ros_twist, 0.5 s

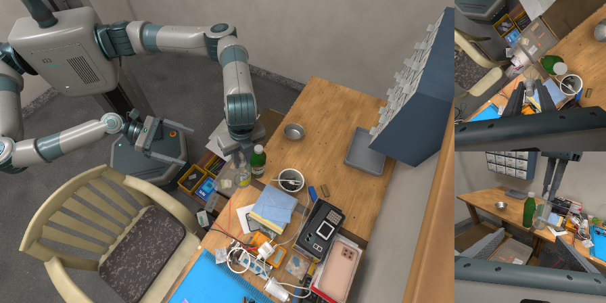R 518 397 180, 31 85 -42, 94 -35 0, 128. L 645 579 214, -1 -1 -100, -24 97 -1, 30. Camera 998 509 884, -51 4 -86, 20 98 -7

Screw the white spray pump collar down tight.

right_twist: {linear: {x: -0.015, y: -0.041, z: 0.020}, angular: {x: 0.00, y: 0.00, z: 0.00}}
right_gripper: {position: 0.128}
left_twist: {linear: {x: 0.045, y: 0.024, z: -0.065}, angular: {x: -0.01, y: 0.01, z: 0.09}}
left_gripper: {position: 0.021}
